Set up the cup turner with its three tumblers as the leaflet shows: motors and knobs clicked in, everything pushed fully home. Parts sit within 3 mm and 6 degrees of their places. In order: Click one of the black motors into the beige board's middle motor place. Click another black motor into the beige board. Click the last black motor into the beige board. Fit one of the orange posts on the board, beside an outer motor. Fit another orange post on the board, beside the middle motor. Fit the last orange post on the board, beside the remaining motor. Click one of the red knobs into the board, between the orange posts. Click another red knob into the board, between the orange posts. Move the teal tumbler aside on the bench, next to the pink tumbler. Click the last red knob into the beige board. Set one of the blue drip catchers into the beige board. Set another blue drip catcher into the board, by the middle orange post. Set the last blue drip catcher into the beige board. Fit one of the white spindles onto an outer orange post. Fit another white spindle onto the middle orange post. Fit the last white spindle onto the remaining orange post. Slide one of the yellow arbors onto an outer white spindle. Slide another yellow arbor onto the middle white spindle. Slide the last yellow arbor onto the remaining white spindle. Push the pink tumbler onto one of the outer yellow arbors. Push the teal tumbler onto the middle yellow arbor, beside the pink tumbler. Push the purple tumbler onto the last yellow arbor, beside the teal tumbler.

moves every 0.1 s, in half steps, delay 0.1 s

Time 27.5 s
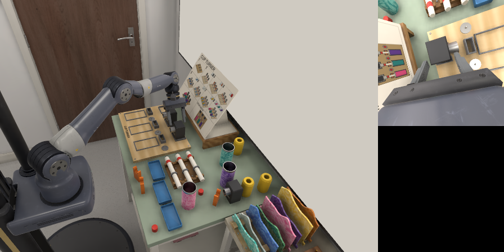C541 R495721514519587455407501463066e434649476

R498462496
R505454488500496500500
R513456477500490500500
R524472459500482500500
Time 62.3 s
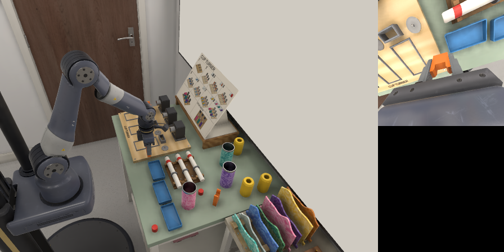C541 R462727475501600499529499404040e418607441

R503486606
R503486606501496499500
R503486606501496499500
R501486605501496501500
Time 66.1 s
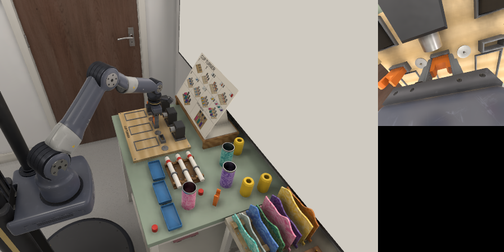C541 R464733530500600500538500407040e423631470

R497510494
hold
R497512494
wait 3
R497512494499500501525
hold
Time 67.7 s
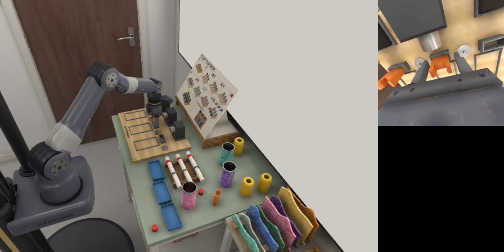C541 R464731530500600500538500407065e423629469

R511426480500504500500
R521444462500508500500
R535458442500510500500
R547462429500514500500
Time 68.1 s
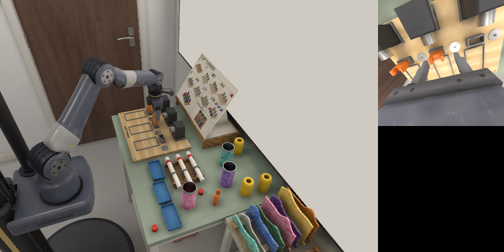C541 R467718524500600500534500406065e422622462

R552462420500516500500
R552460417500516500500
R552460415500516500500
R552462415500516500500
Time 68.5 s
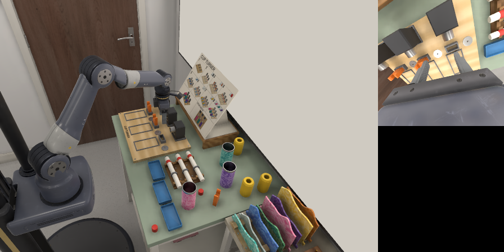C541 R479709507500600500522500403065e425615451

R553466416500516500500
R556470413499516499500
R556480413499516499500
R556488413500516500500
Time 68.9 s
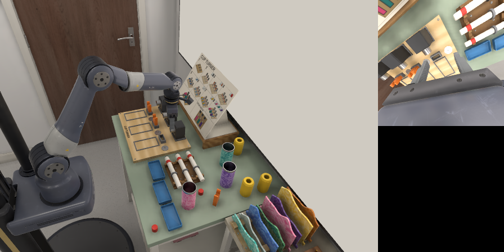C541 R491703488500600500510500401065e428613441

R555494412500516500500
R557498409500518500500
R557498409500518500500
R556500410499516499500
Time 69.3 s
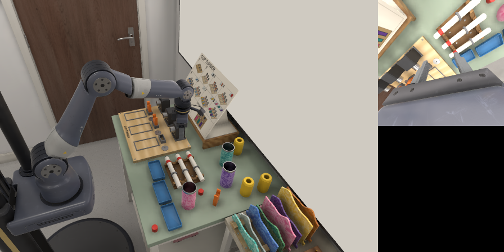C541 R504702469500600501497501400065e434613433

R556502413499516499500
R555508414500518500500
R555518414500518500500
R553526413499516499500
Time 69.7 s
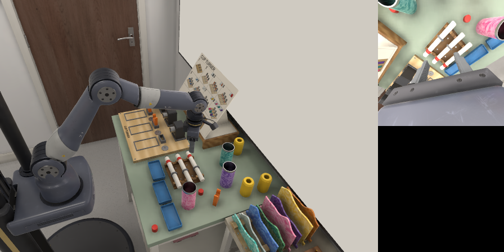C541 R516703450500600501484501401065e441617426

R553532413499516499500
R552534417500516500500
R553536416500516500500
R553536416499516499500
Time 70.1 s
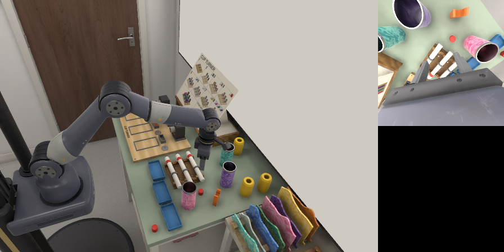C541 R528710431499600501472500404065e451626418

R549534423500514497500
R541528432500512497500
R531524446499510499500
R520524467500508500500
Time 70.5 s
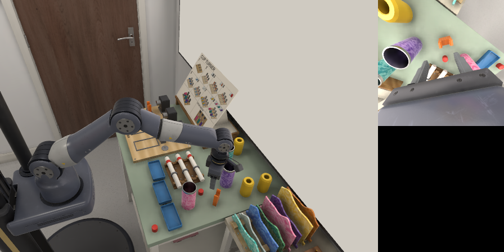C541 R539718415500600500462500407065e458636411

R511522483
R504516493
R499510499
R499504501
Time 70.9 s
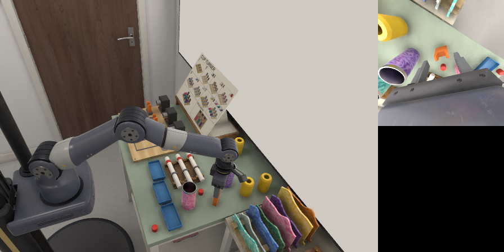C541 R541722411500600501460501408065e460639410

R499502501
R497500500
hold
hold
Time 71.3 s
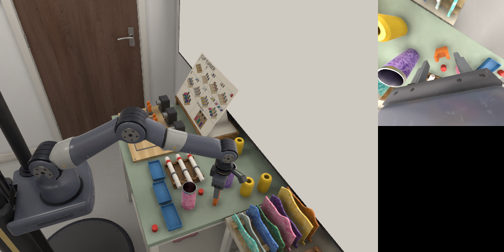C541 R541723412500600500460500408065e460639410

hold
hold
hold
R497498503
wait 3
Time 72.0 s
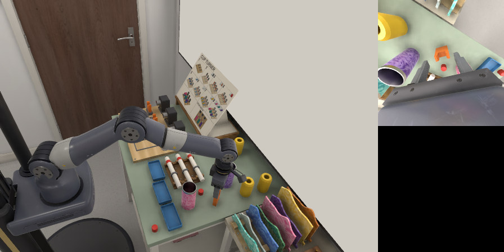C541 R541723412500600500460500408065e460639410

R499506499
R497516497
R496530499
R496540499499502499500
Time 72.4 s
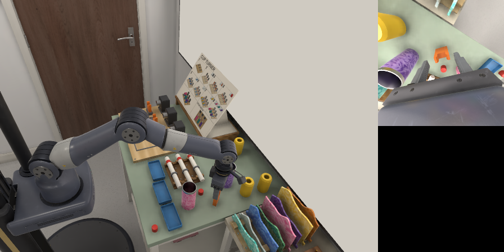C541 R541727412500600500460500408065e461640410

R496546499
R497544497
R499532499
R499520499
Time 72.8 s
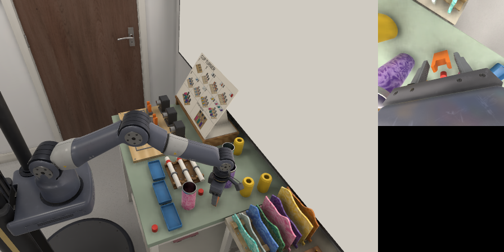C541 R540736411500600500459500409065e463644410

R497508500
hold
hold
hold
R499498499500500500460
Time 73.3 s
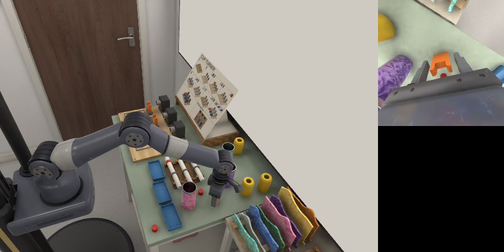C541 R540737412500600500459500409065e463644410

R499498499500500500460
R499498499500500500460
R499498499499500499460
R499498501499500499460
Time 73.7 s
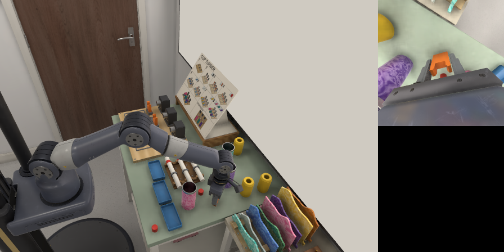C541 R540737411501600499459500409040e463644410

R499498501500500500490
R499496499500500500490
R499480499500500500490
R497462500
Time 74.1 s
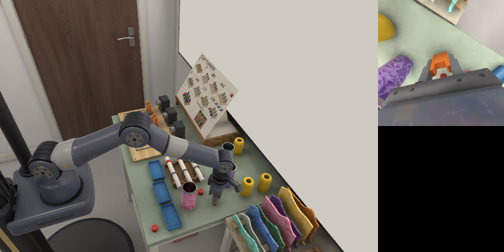C541 R540736411501600499459500409040e463643410

R493450507500498500500
R484448518500496500500
R473458535500492500500
R461468551500488500500
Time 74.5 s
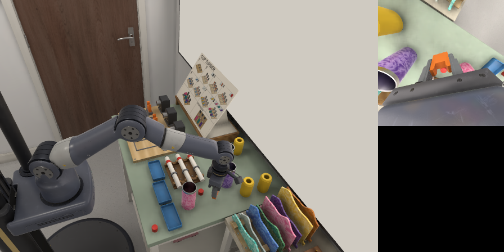C541 R537726416501600499462500407040e459636412

R450472566500482500500
R442470574501480501500
R439470580501480501500
R439470580500480500500
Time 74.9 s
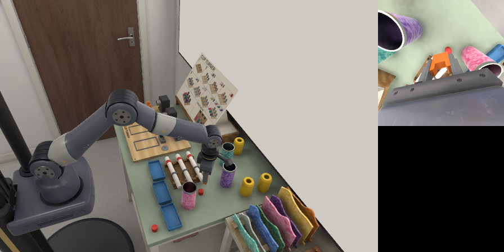C541 R526720432501600500476500403040e450625420

R441474579500478500500
R439480580501478501500
R438486582501478501500
R437488583500478500500
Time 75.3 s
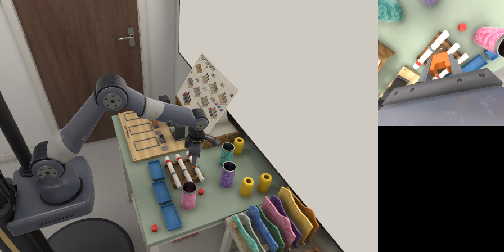C541 R512716450501600500493500400040e441618428

R437490580500480500500
R437494580501480501500
R439498580501478501500
R438500582500478500500
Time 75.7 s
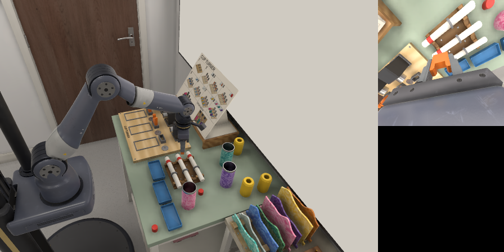C541 R499715468501600500509500400040e434614435

R437506580500478500500
R438512582501478501500
R439516580501480501500
R441516576500480500500
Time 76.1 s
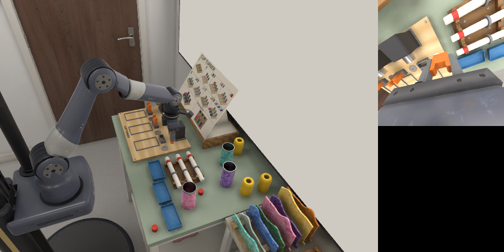C541 R486717487501600500525499403040e428614444

R447514568500482500500
R455512557501484501500
R472514536501490501500
R482520522501494499500
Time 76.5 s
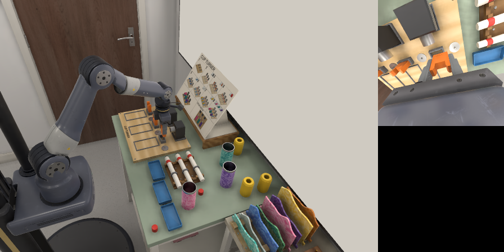C541 R476721499500600499536499407040e425616451

R492522509
R497518500
R500512497501500501500
R500508497
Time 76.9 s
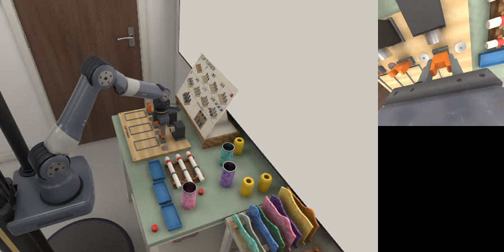C541 R475725501501600500537500407040e426618453

hold
R500500497
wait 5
R498498496
hold
hold
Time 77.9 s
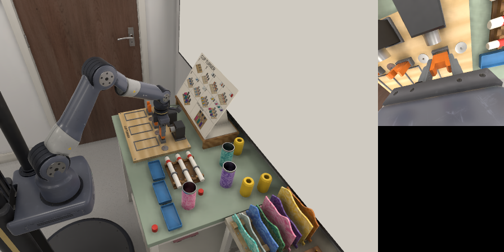C541 R475726501500600500537500407040e426618453

R500498497
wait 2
R499500499
R499502499
R499504499
R500508497
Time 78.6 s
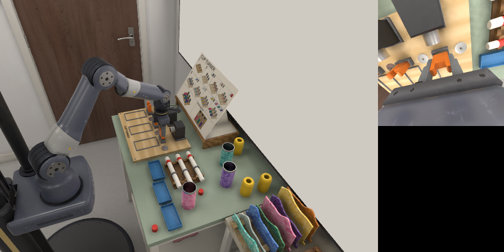C541 R475727501500600500537500407040e427618453

R500518497
R500524497
R499524499
R500520497
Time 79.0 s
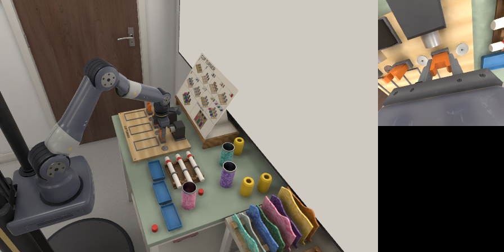C541 R475731501500600500537500407040e428620455

R498514496
R498506496
R498506496
hold
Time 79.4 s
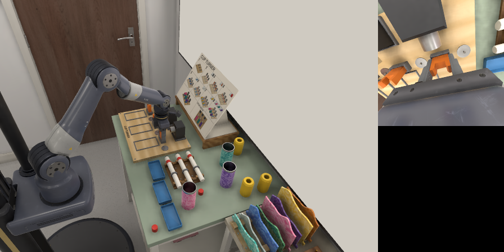C541 R476733501501600500537500407040e429621455

hold
R498506496499500501516
hold
hold
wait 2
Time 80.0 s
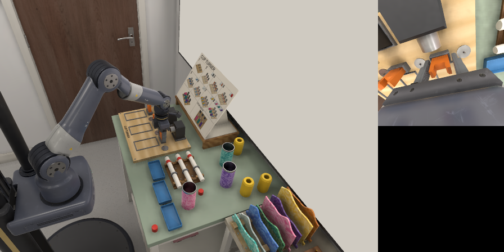C541 R476734501500600500537500407056e429622455

hold
R499492499
R499480499
R499458499
R499434499
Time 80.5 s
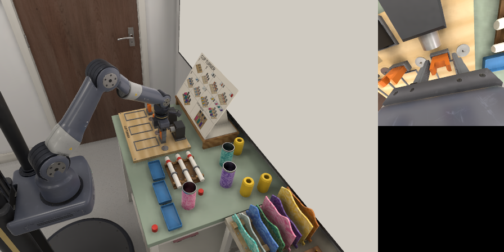C541 R475730501500600500537500407056e428620454

R504422493
R511424483
R520446464
R532474445
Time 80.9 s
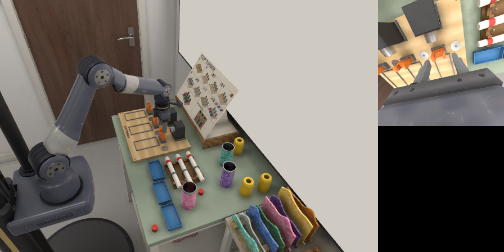C541 R478715497500600500537500407056e424613448

R543500428
R549512417
R553518413
R555520412
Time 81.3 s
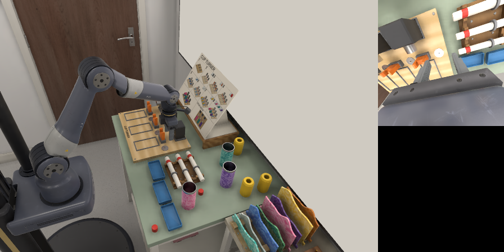C541 R489717480500600500537500407056e429613441

R553522410
R552522412
R555522412
R555520412501500499500
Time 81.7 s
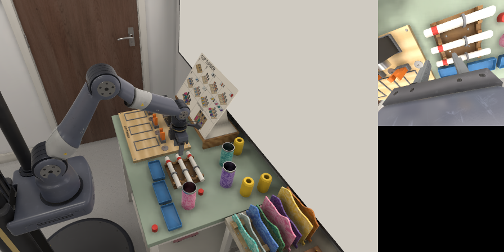C541 R501722460500600500537500407056e437616433

R553520410
R553520413
R555522412
R555520412
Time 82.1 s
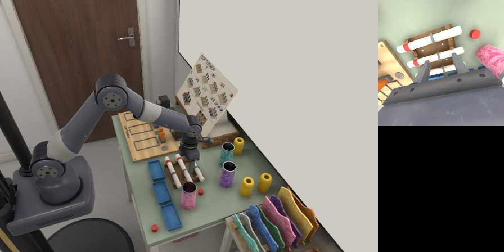C541 R513727441500600500537500407056e445621424

R551520416
R543518428
R533516444
R520518464
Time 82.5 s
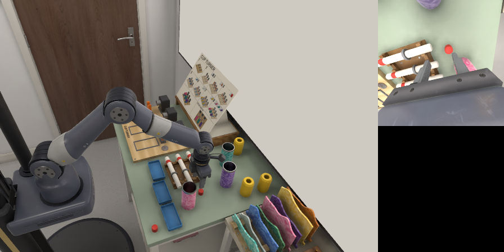C541 R523731425500600500537500407056e452627417

R509518481
R503516491
R500510497
hold
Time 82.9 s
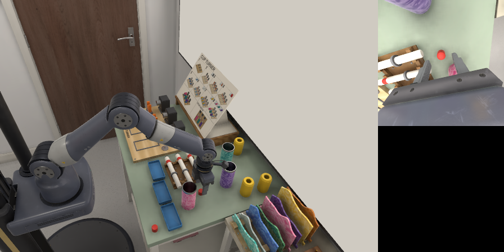C541 R524735422500600500537500407056e454630416

R497500500
hold
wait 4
R499500501
hold
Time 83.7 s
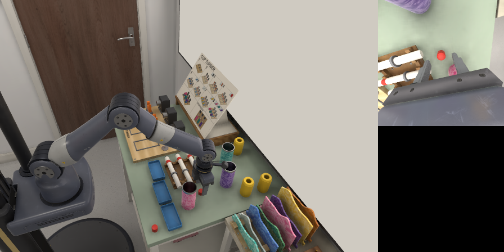C541 R524735423500600500537500407056e454630416

R497498500
hold
hold
R499514499500500500492
R500530497
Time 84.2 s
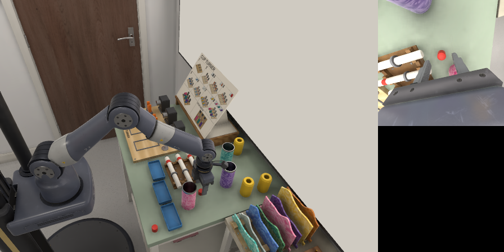C541 R524736423500600500537500407054e455630416

R500538497
R500532497499500499500
R499518499
hold
